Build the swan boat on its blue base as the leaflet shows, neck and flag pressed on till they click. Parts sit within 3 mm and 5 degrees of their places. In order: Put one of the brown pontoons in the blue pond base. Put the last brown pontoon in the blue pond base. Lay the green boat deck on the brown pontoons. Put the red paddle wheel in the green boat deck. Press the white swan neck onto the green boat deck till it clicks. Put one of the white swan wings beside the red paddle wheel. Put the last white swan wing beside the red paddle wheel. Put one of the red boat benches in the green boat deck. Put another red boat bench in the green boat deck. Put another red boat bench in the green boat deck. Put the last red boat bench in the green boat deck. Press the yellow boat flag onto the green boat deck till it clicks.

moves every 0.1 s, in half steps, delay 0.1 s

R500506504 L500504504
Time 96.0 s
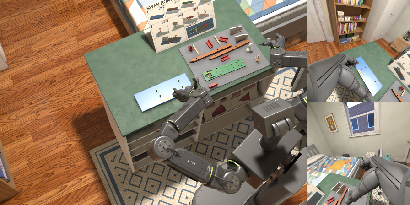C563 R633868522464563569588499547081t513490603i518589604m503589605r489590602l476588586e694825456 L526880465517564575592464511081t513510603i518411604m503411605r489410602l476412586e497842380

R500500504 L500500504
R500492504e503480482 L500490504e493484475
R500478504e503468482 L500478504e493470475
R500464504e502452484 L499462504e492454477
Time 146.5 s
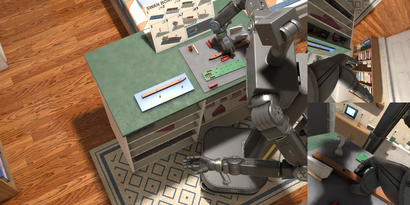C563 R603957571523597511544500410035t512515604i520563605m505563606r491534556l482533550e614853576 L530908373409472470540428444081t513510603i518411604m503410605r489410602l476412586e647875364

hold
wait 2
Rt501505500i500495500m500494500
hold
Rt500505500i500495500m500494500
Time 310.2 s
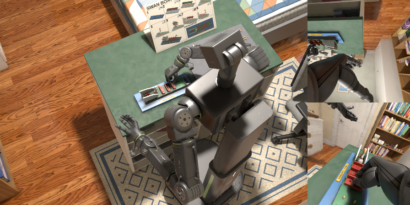C563 R513945507501593462405488470000t513532604i514544606m506538552r491536547l482535543e600884515 L447904432415472546487428432081t513510603i518411604m503410605r489410602l476412586e525874342

hold
R501512498503500500500
R500506497507500497500
R500516497508500496500
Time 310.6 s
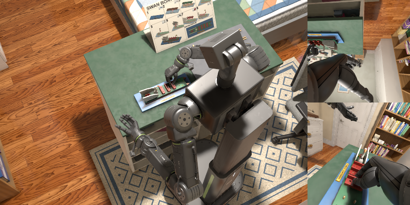C563 R513945507501593462405488470000t513532604i514544606m506538552r491536547l482535543e600884515 L447904432415472546487428432081t513510603i518411604m503410605r489410602l476412586e525874342

R500510497506500495500
hold
hold
hold
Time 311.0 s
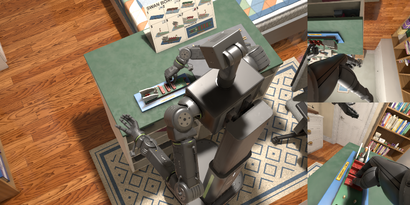C563 R513947507503594466405492469000t513532604i514544606m506538552r491536547l482535543e600884515 L447904432415472546487428432081t513510603i518411604m503410605r489410602l476412586e525874342

Rt501508497i502491496
R500508500t500503499i500497499
Rt500499500i500501500
R500504500t500499500i499501500
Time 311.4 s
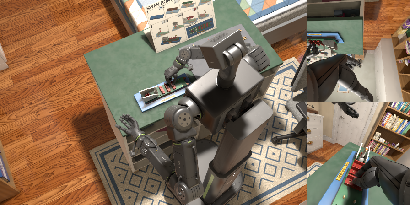C563 R513947507503594466405492469000t513532604i514545606m506538552r491536547l482535543e600884515 L447904432415472546487428432081t513510603i518411604m503410605r489410602l476412586e525874342

R500486507t500498500i500501500
R500462514t500498500i499502500
R500426517t500494500i499507500m500500501r500499501l500500501
R503394520502502501500t500494500i499508500m500497503l500500502
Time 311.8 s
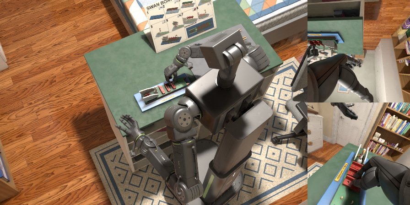C563 R512942509503594466405492469001t513529604i513546606m506538552r491536547l482535543e600883516 L447904432415472546487428432081t513510603i518411604m503410605r489410602l476412586e525874342

R514382522499508504500t500496500m500499503r500498505l501498504
R525384530500516510500t500499500m500500505r500499504l500499503
R541416542501528516500t500501500m500500504
R553452550502536518500m500500502r500500502l500500501
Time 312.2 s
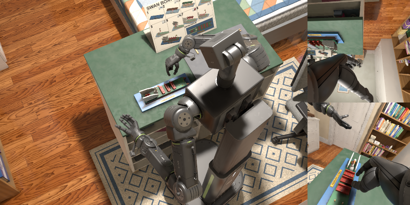C563 R514924513498594467404489474008t513524604i513554606m506537557r491534551l482534547e607877521 L447905432415472546487428432081t513510603i518411604m503410605r489410602l476412586e524874342

R560482557504542522500m500499503l501500501
R560500560504544525500m500499503r500500502l501500501
R562508561505544523500l500500501e592474477
R562512561507544525500m500500502r500500502l500500501e585472477
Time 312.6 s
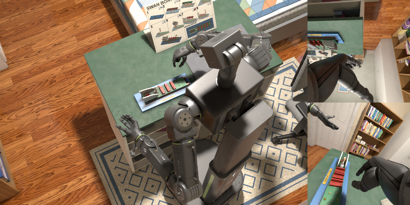C563 R523919523479594471403478497007t513525604i513554606m506536561r491534553l482534548e622873520 L447904432416472546487428432081t513510603i518411604m503410605r489410602l476412586e524874342

R563522560508544523500l500500501
R562522561511544523500m499501501
R562522561512544521500r500500501
R562522561513544519500
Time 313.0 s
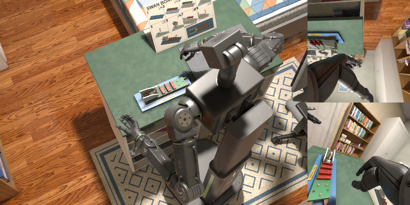C563 R532921533461591483408465519007t513525604i513554606m505536562r491534555l482534549e636869516 L447904432416472546487428432081t513510603i518411604m503410605r489410602l476412586e525874342

R564526565514546515500
R564528568514546508500e537500462
R564528572511546498500
R566530576507546487500
